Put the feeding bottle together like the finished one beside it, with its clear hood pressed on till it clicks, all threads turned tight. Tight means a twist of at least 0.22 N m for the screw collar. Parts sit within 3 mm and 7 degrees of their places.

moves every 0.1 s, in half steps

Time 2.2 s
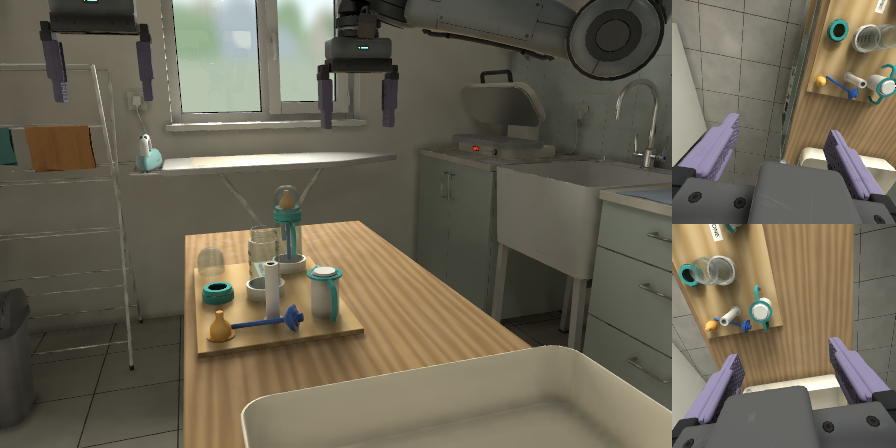C514 R510508450500600500595500530094e586479407 L427497414500600500595500530094e408399350

hold
hold
Re506498516
Re510496526
Re510496526
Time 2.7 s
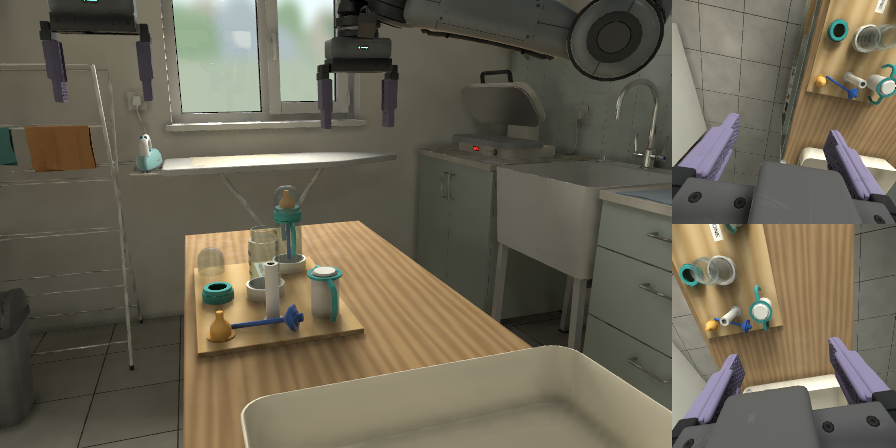C514 R510508450500600500595500530094e587479410 L427497414500600500595500530094e408399350

Re506496524
hold
Re502498511
hold
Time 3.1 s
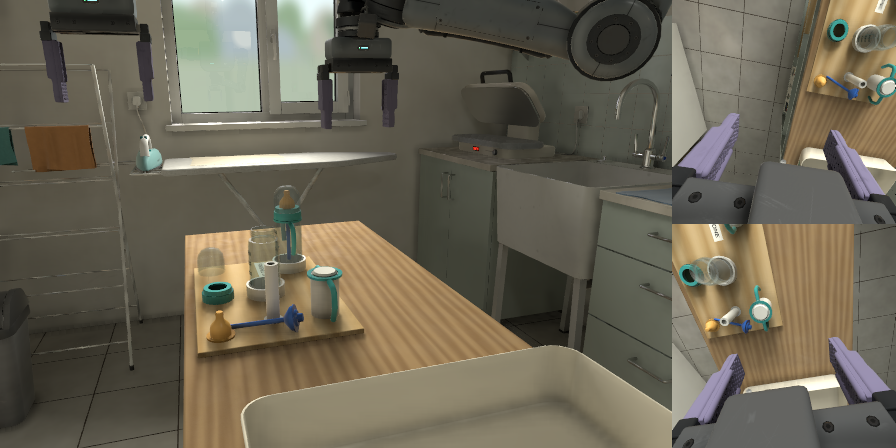C514 R510508450500600500595500530094e588478413 L427497414500600500595500530094e408399350

hold
hold
B500500501
B501498504
B502495509
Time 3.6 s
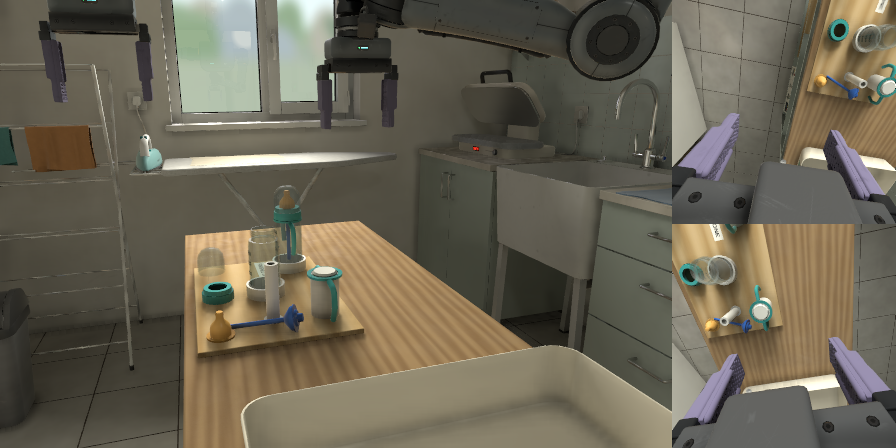C514 R510508449500600500595500530094e588478414 L427497414500600500595500530094e408399350

B503492514
B503489518
B504487523
B505484528
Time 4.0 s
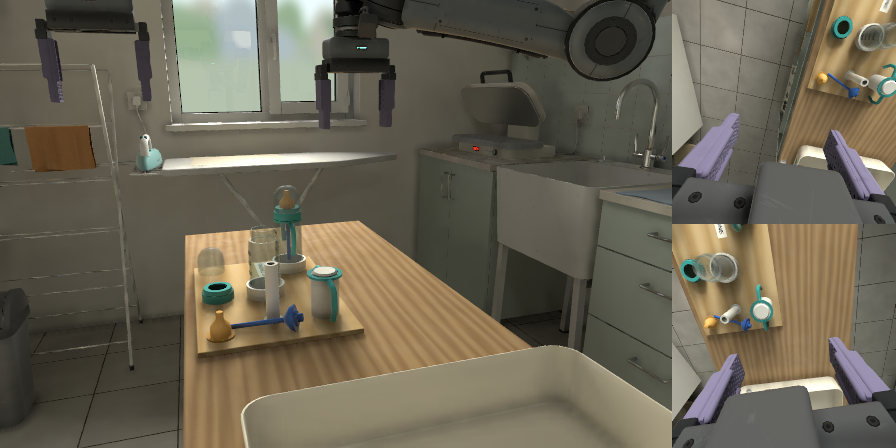C514 R509508450500600500593500536094e589478419 L428497410500600500593500536094e413399344

B507482533
B508480537
B508477542
B509474546
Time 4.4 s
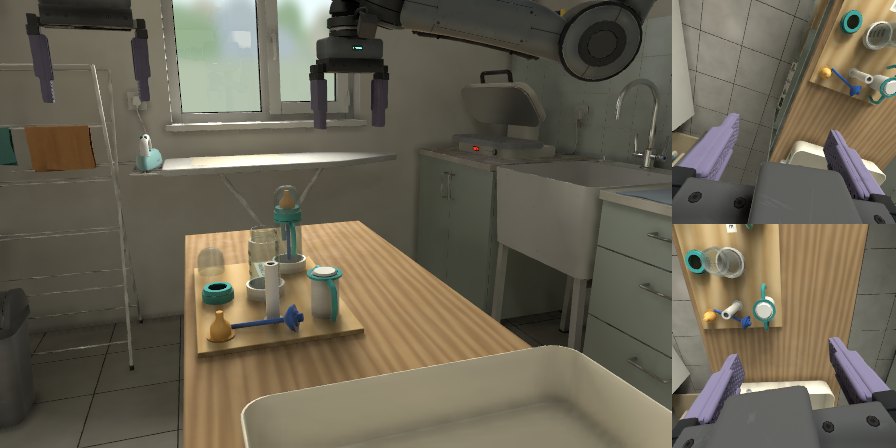C514 R507508450500600500589500546094e590478428 L431496401500600500589500546094e423399334

B510472550
B511471554
B512469557
B513467561
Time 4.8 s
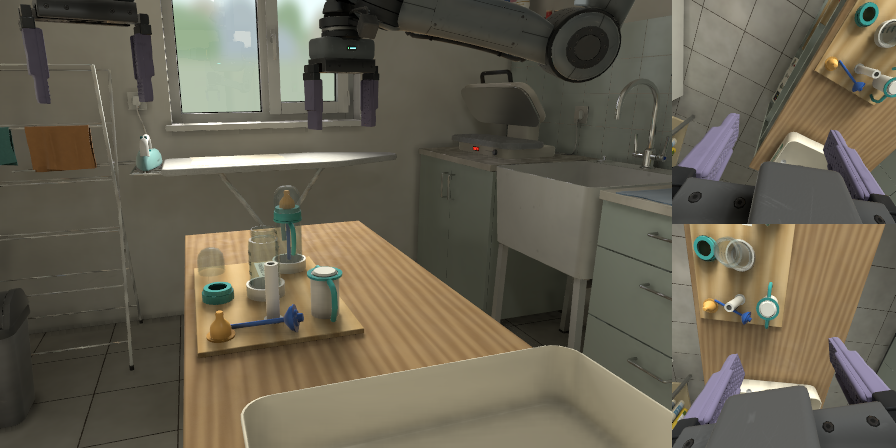C514 R504508450500600500580500560094e589478442 L437497389500600500580500560094e440399322

B514464565
B514463568
B515461570
B516460573
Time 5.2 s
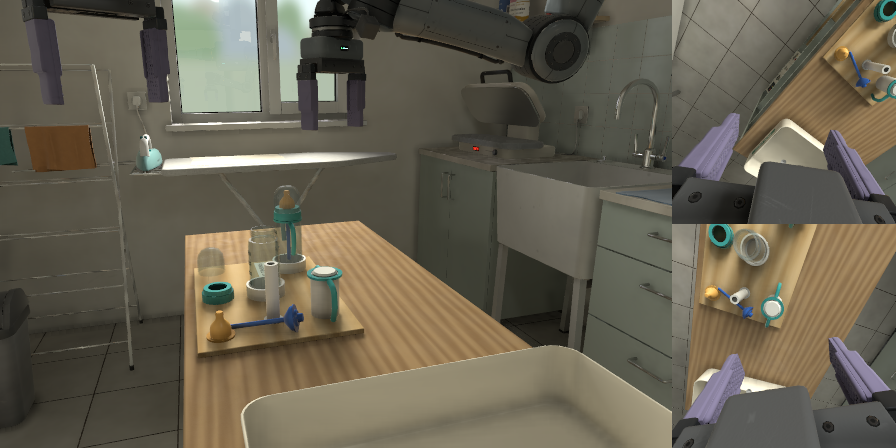C514 R500508449500600500566500575094e585478459 L447497376500600500566500575094e464399311

B517459576
B517458578
B517457579
B518456581
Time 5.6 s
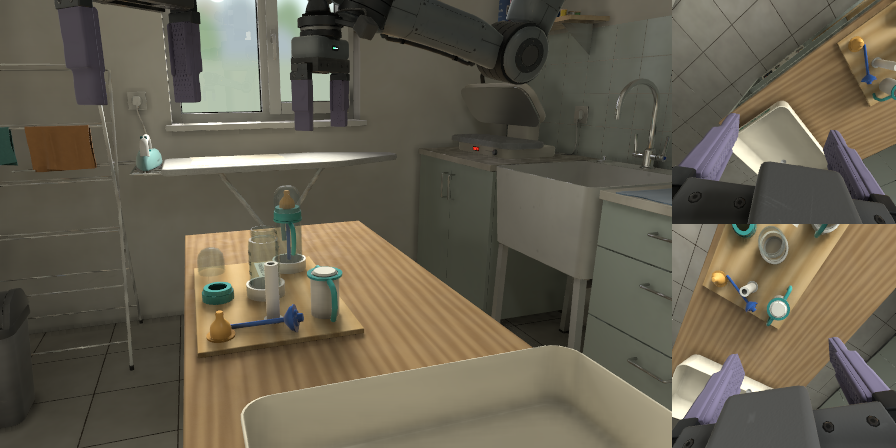C514 R496508447500600500546500589094e576478477 L461497363500600500546500589094e493399304

B519455583
B519454584
B519454585
B519454585
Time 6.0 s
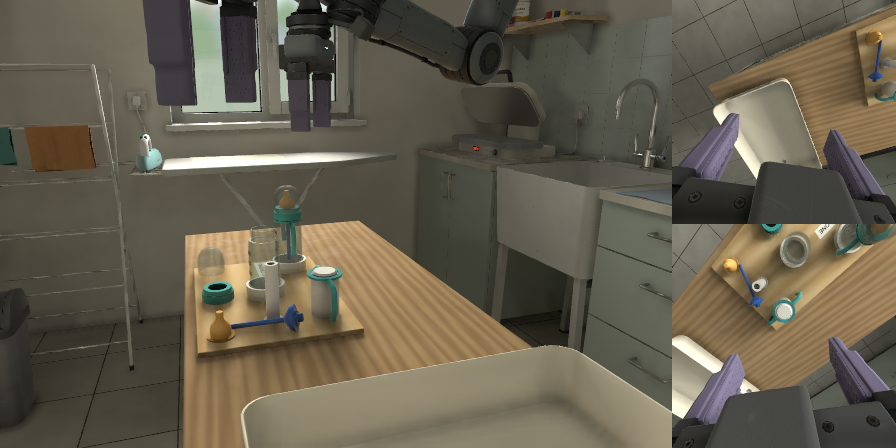C514 R492508444500600500522500597094e562478493 L480497354500600500522500597094e526399305

B519453586
B519453586
B519454585
B519454585
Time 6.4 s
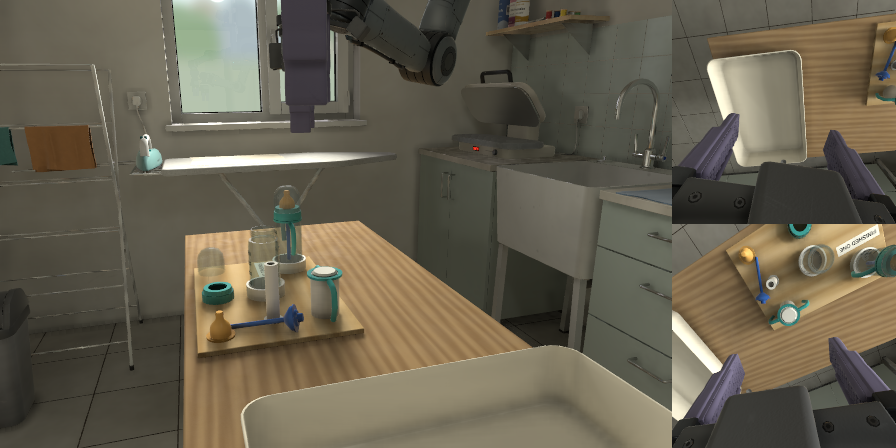C514 R489508440500600500496500600094e544478506 L501497350500600500496500600094e558399315

B518455584
B518455583
B518456581
B518456580
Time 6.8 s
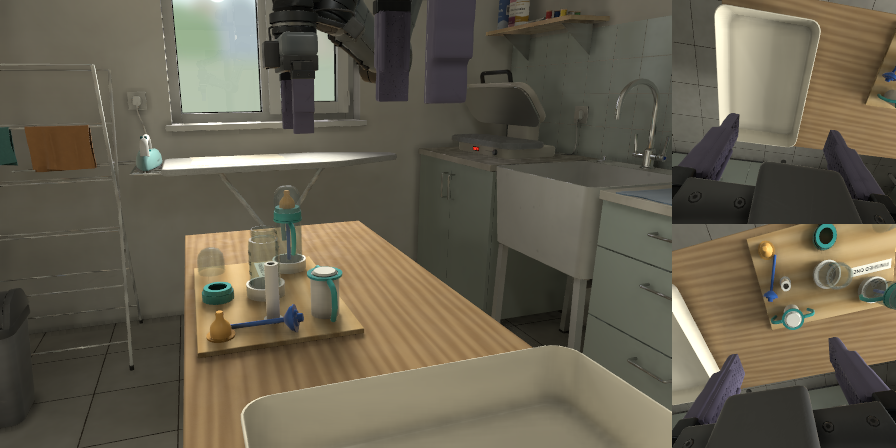C514 R487508435500600500471500596094e523478513 L522497352500600500471500596094e586399332

B517458578
B516459575
B516460573
B515462570
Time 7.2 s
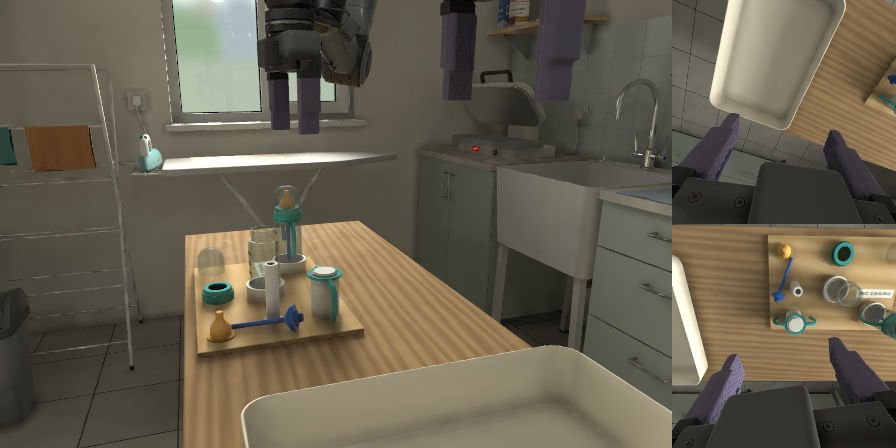C514 R487508431500600500449500586094e504478514 L539497357500600500449500586094e607399353

B514463567
B513465564
B513467561
B512468558
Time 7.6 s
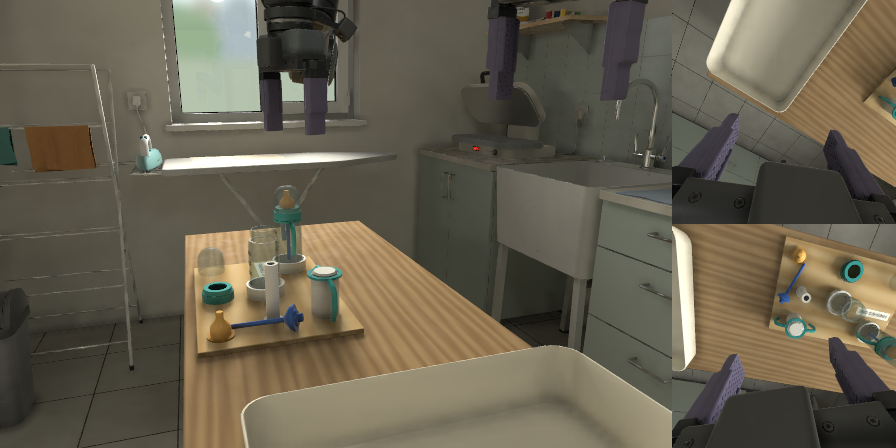C514 R487508427500600500433500575094e487478512 L553497366500600500433500575094e620399375

B511470554
B510473550
B510475545
B509477541
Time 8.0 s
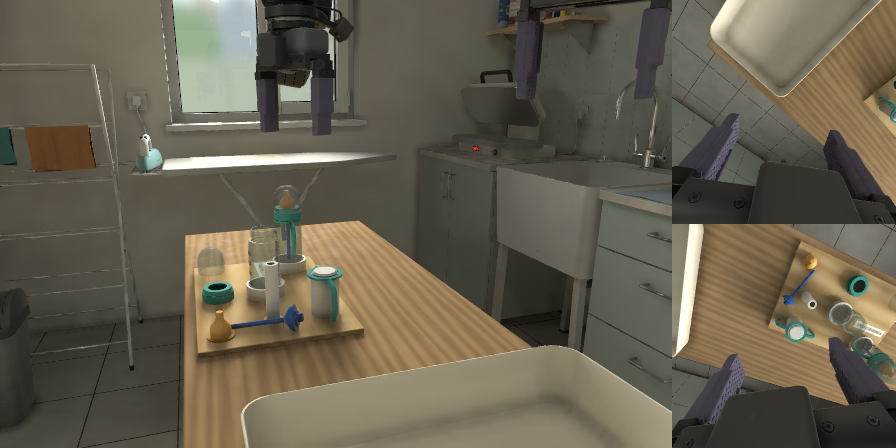C514 R488508424500600500423500563094e475478509 L563497374500600500423500563094e627399393

B507480537
B506482533
B505484528
B504487523
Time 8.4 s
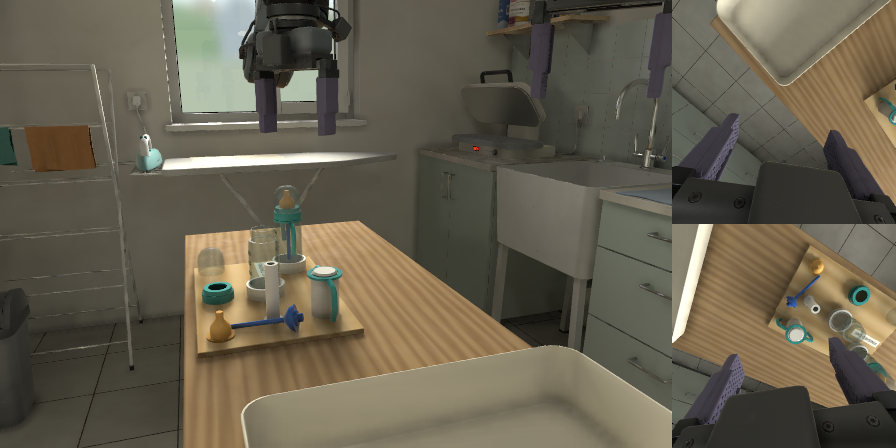C514 R488508422500600500416500555094e467478505 L568497380500600500416500555094e630399406

B504490518
B503493514
B502495509
hold
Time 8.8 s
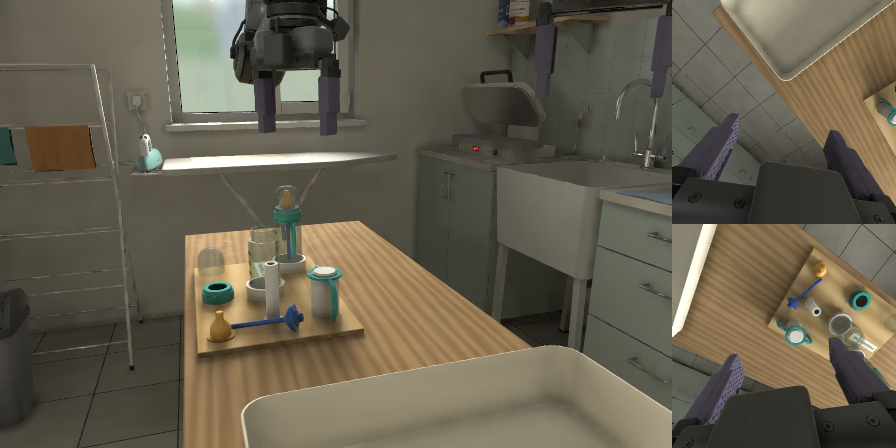C514 R489508421500600500414500551094e464478503 L571497383500600500414500551094e631399411

hold
hold
hold
hold
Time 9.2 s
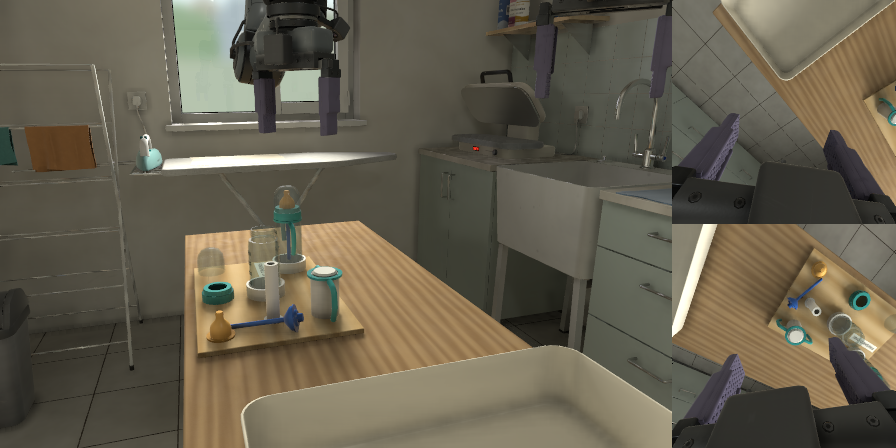C514 R489508421500600500414500551094e464478503 L571497383500600500414500551094e631399411

R502516509500496500478 L488508516498504504500
R506536516500490500500 L471520534497508511500
R510558529500484500500 L456534556493512519500
R511572536500480500500 L445540568492516524500
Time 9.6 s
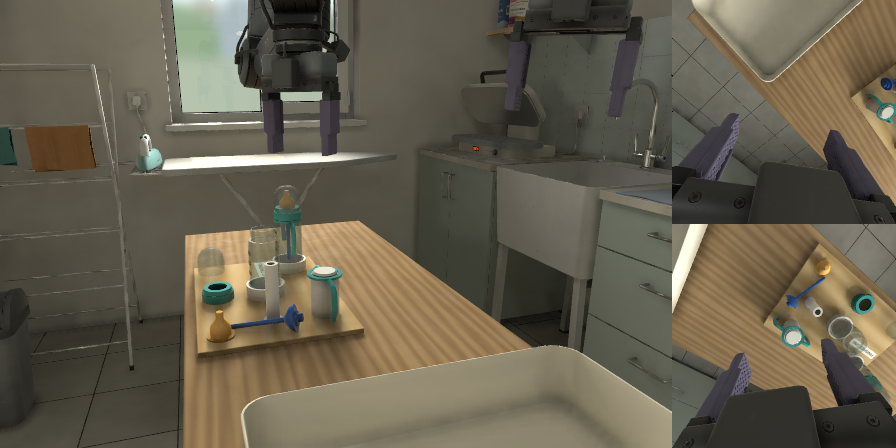C514 R490517426500600500410500543072e465480508 L563502391490599497418493557094e633401413

R513582542501478501500 L438544577490518525500
R515584543500478500500 L436544579489516526500
R515586540500476500500 L436544579487516528500
R513588542500476500500 L435544580486518526500e501534504
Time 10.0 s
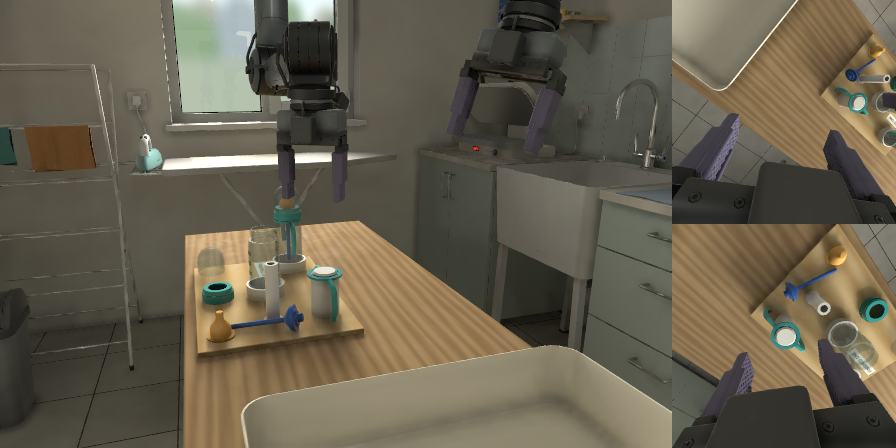C514 R493536435499600501404499526072e468483519 L549512409470595491429484568094e635405415

R512586538499476501500 L435542577484518527500
R512586538499478501500 L435544580484518527500
R512586532500478500500 L438542577484516525500
R507580523500480500500 L441538572484514525500
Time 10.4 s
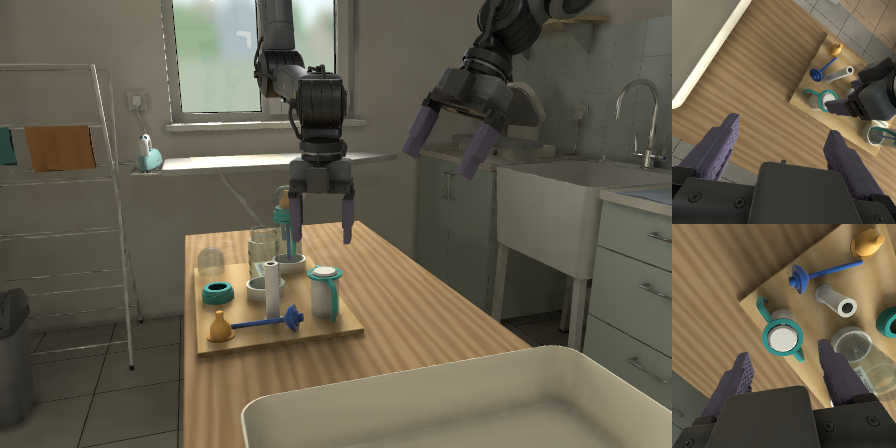C514 R496555442499600500400499509072e471484527 L535521425452586485441481579094e630415412

R504562513500486500500 L454530557486510520500
R503542506500492500500 L471520539489508512500e480552502
R501520499 L486510520
hold
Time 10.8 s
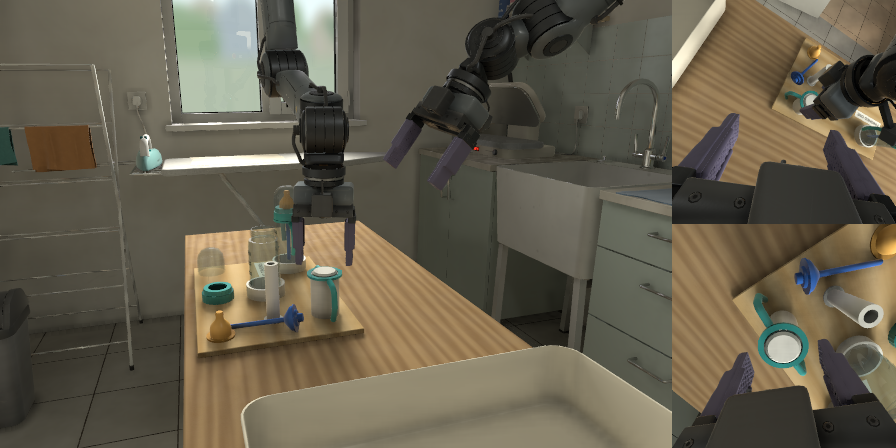C514 R496563444499600500400499504072e473484527 L530525433445582483447481582094e625426411

hold
hold
R500516500
R500530497
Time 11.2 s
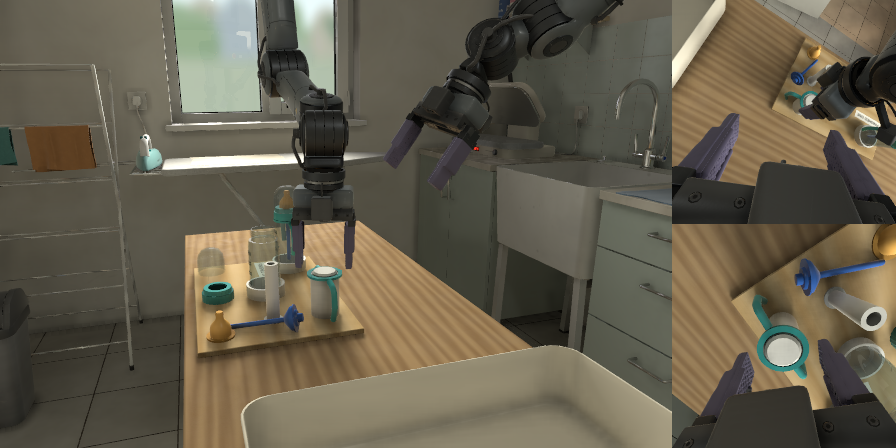C514 R496566443499600500400499504072e473484526 L530525433445582483447481582094e625426411

R500528497
R501520499
R501512501
hold
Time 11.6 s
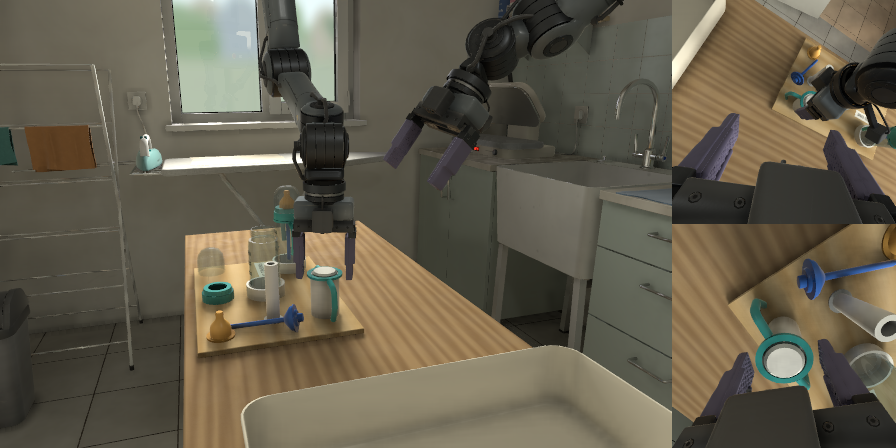C514 R496569443499600500400499504072e474484525 L530525433445582483447481582094e625426411

hold
R500500500500500500484
hold
hold
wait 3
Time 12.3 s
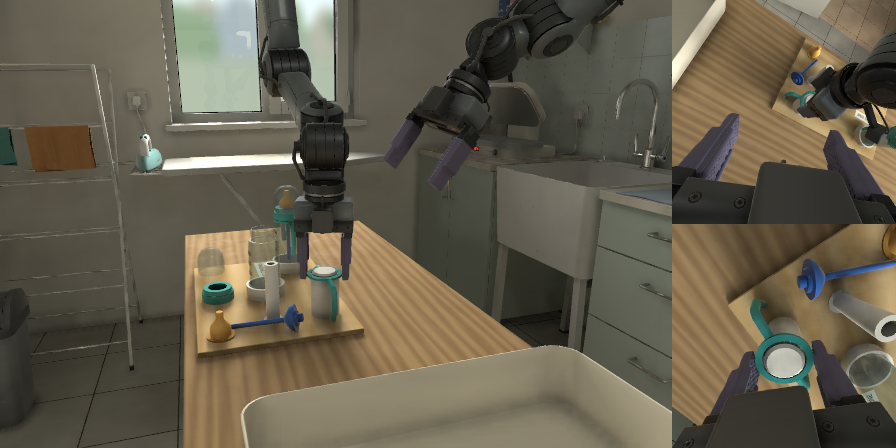C514 R496569443499600500400499504059e474484525 L530525433445582483447481582094e625426411

R500496500 L499502501499500501500
R500484500500500500495 L493506507498502504500
R499466501 L486510518497504505500e493526507
R500442500 L477514528494504508500e488546513
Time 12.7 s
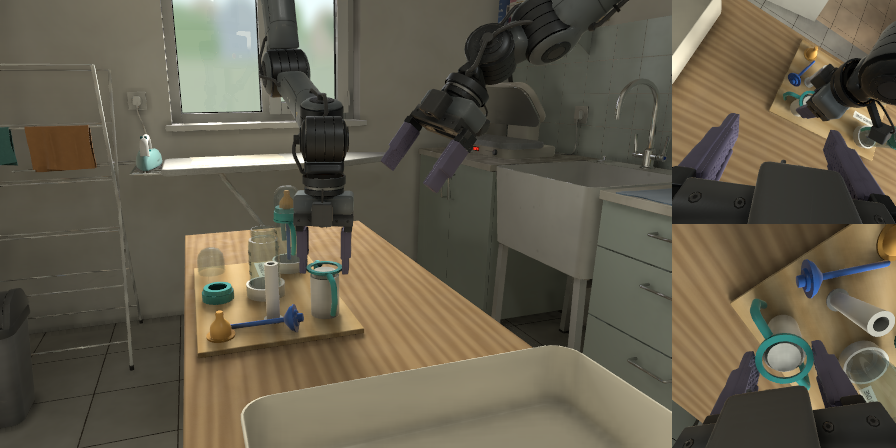C514 R496565443499600500400499504059e473484526 L528526434442580482448481584094e624429412

R499422501 L470518538491506511500
R491410505 L462524545488508513500
R482404510 L459526550486508515500
R472404520 L459526553486508515500
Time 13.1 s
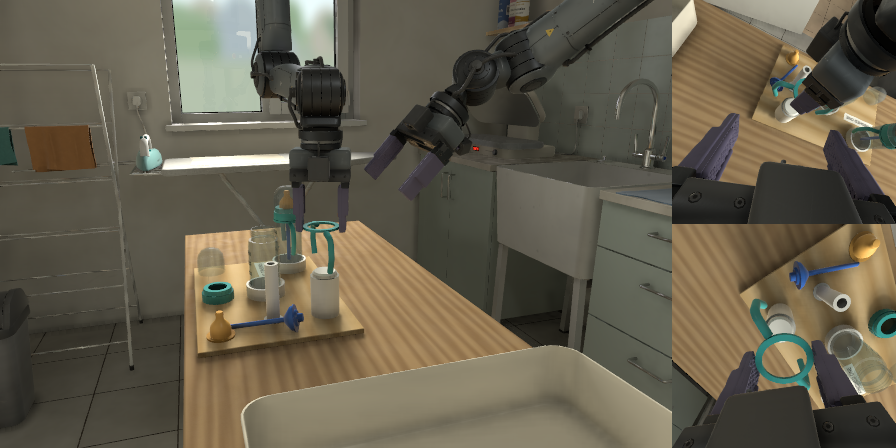C514 R495546444499600500400499504059e467485530 L520531444434572479455484588094e618443415

R463410528 L460526552486508515500
R451418536500502500500 L459526553485508516500e453570531
R441434542 L459526553485508516500e451566536
R429470550501500499500e489496563 L459526553486506515500e454562541
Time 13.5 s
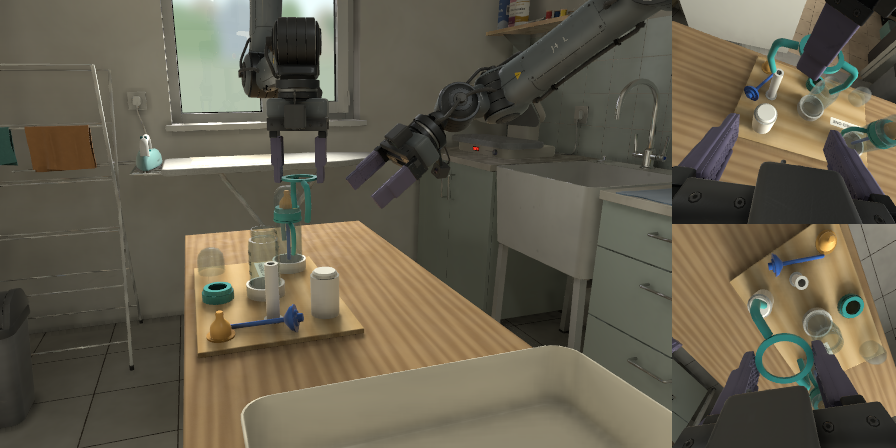C514 R485528452499600499400499505059e460484538 L511536455425562477462489592094e607459422

R426508553e504494574 L460526552486506515500
R436548549 L462526553484506515500
R450574537 L462526550484506515500
R465588526 L465524545487506512500
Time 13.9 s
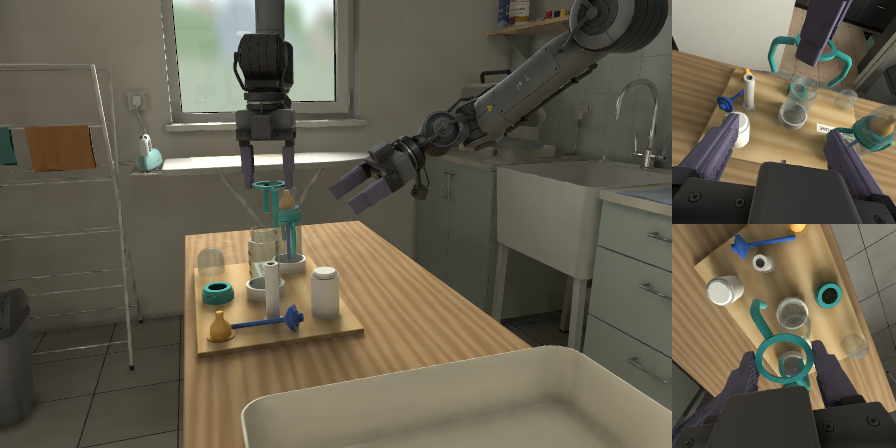C514 R471537462500600500400500505059e463483552 L503542467417550474467495594094e598471434

R476588516 L470520538488504511500
R488570508 L477514528491502508500
R496548504 L486508520496502504500
R500524500 L494504508499502501500
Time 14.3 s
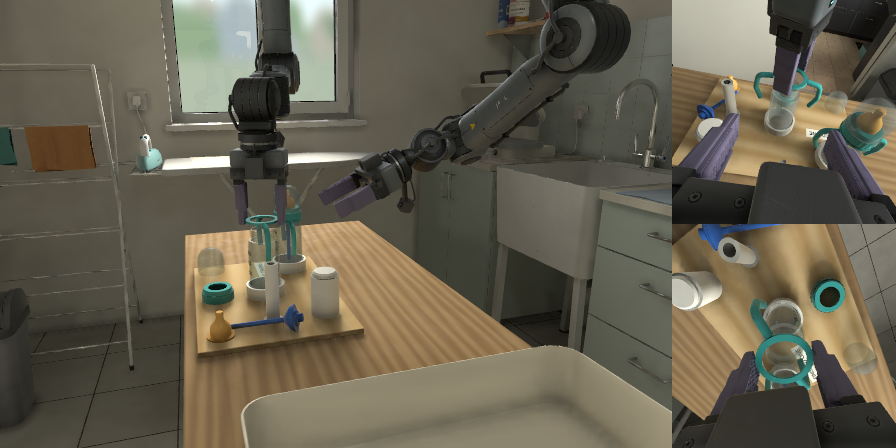C514 R467552465500600500400500505059e467483553 L497546474414543473470500595094e593476442

R500508497
R500500500499500499500
R500498500
hold
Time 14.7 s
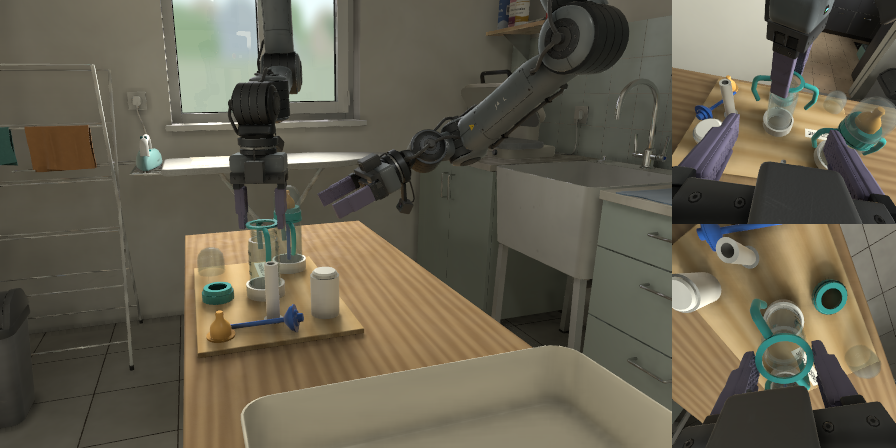C514 R468553464500600500400500505059e468483554 L497546474414543473470500595094e593476442

hold
hold
R500510500500500503500
R497520500
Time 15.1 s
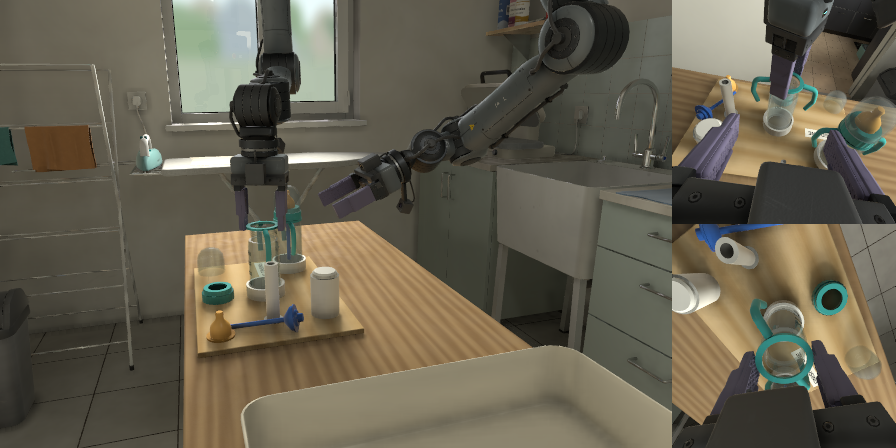C514 R467555464499600499400499505059e467483553 L497546474414543473470500595094e593476442

R497522500501500501500
R501520499
R501518499
R500514500
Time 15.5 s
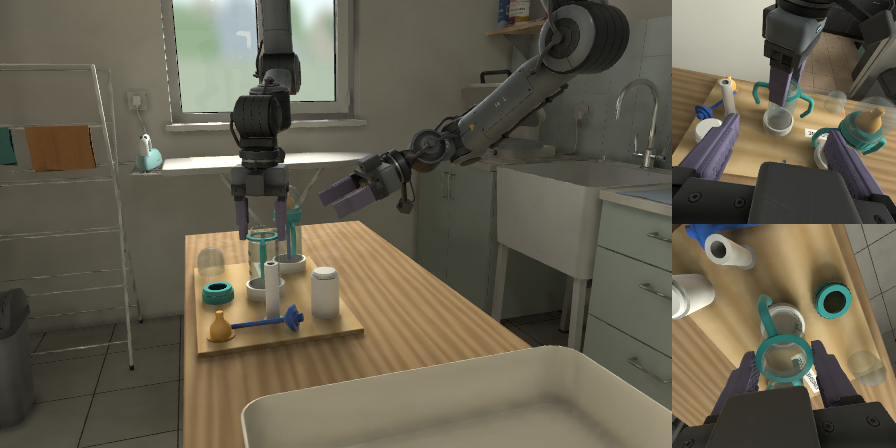C514 R467559464499600500400499505058e467483552 L497546474414543473470500595094e593476442

R499508501
R500502500
hold
hold
R500500500500494500500
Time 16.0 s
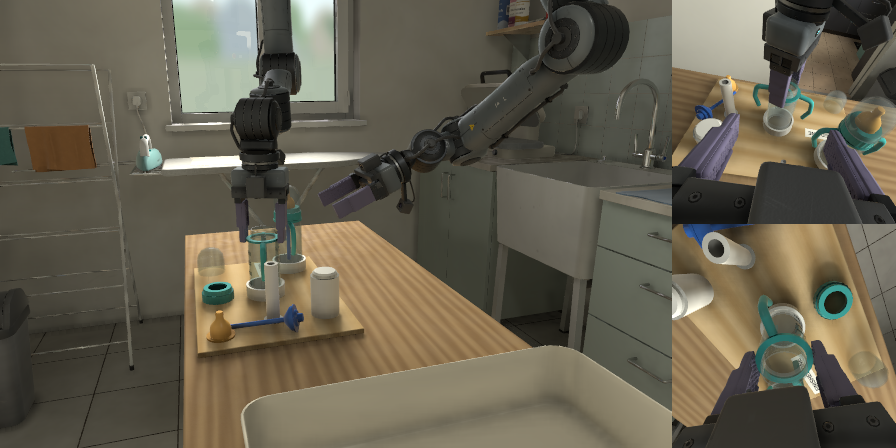C514 R467560464499600500400499505058e467483552 L497546474414543473470500595094e593476442

R500500500500490500500
R500500500500486500500
R500500500500482500500
R500500500500484500500
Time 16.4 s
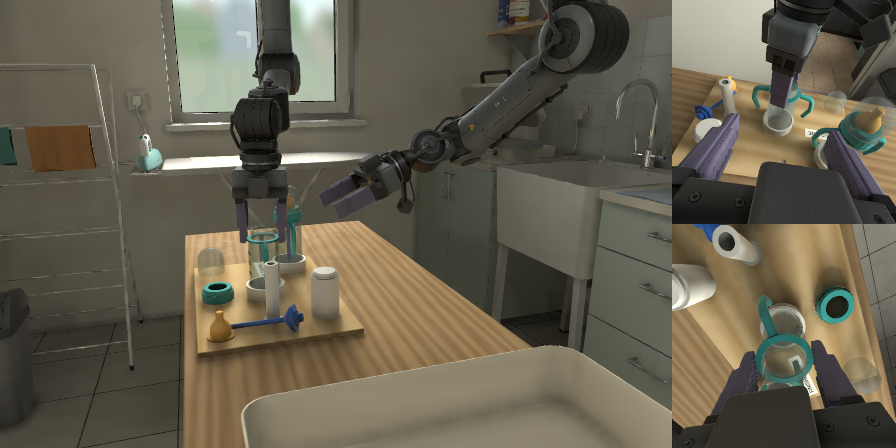C514 R467560464499600500400499494058e467483552 L497546474414543473470500595094e593476442

R500500500500490500500
R500500500500496500500
hold
hold
R500500500500498500514
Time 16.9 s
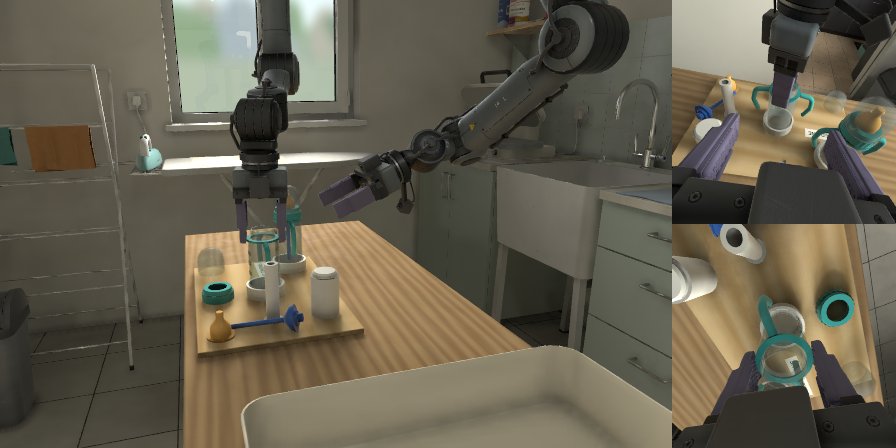C514 R467560464499600500401499489058e466483552 L497546474414543473470500595094e593476442

hold
hold
hold
hold
